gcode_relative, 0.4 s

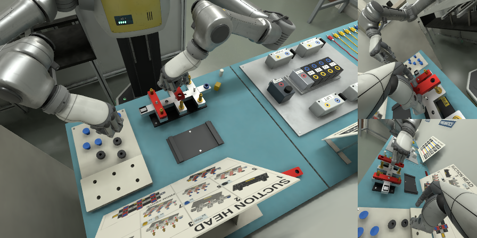R 607 -146 153, 0 0 -100, 34 94 0, 18, tips 15 27 134, 17 75 135, 7 47 80, -11 44 71. L 485 76 118, 0 1 -100, -18 98 0, 10, tips 17 -33 122, 18 -70 123, 7 -49 68, -11 -47 60. Base. Camera 911 -21 642, -50 13 -86, 25 97 0

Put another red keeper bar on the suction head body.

T1 G91 G1 X0.0 Y0.4 Z0.1 A0.0 B0.0 C0.0 S18.4
T2 G91 G1 X-0.3 Y0.0 Z-3.8 A0.0 B0.0 C0.0 S0.0
